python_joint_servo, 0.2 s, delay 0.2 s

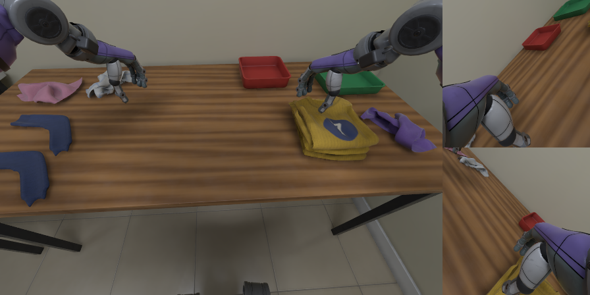R joints 115 64 -75 106 78 -63 18, 562 -237 162, 0 -1 -100, 91 42 0, 60, tips 15 9 124, 21 84 126, 4 84 125, -13 84 121. L joints 132 59 -98 97 82 -55 22, 604 242 163, 0 1 -100, -94 34 0, 60, tips 15 -9 125, 21 -84 126, 4 -84 125, -12 -85 122. Torso joints 343. Base. Head 0 52. Camera 185 0 436, 62 0 -78, 0 -100 0
right.servo_j([2.008, 1.120, -1.314, 1.854, 1.360, -1.108, 0.320])
right.gripper.move(0.060)
right.move_thumb(0.015, 0.009, 0.124)
right.move_index(0.021, 0.084, 0.126)
right.move_middle(0.004, 0.084, 0.125)
right.move_ring(-0.013, 0.084, 0.121)
left.servo_j([2.305, 1.026, -1.703, 1.691, 1.429, -0.966, 0.380])
left.gripper.move(0.060)
left.move_thumb(0.015, -0.009, 0.125)
left.move_index(0.021, -0.084, 0.126)
left.move_middle(0.004, -0.084, 0.125)
left.move_ring(-0.012, -0.085, 0.122)
torso.move(0.343)
base.move(0.000, 0.000, 0.000)
head.move(0.000, 0.902)

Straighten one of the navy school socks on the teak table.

right.move_thumb(0.015, 0.010, 0.124)
right.move_middle(0.004, 0.083, 0.125)
left.servo_j([2.305, 1.026, -1.703, 1.690, 1.429, -0.966, 0.379])
left.move_thumb(0.015, -0.010, 0.125)
left.move_ring(-0.013, -0.085, 0.122)
base.move(-0.007, 0.070, 0.009)
head.move(-0.002, 0.902)
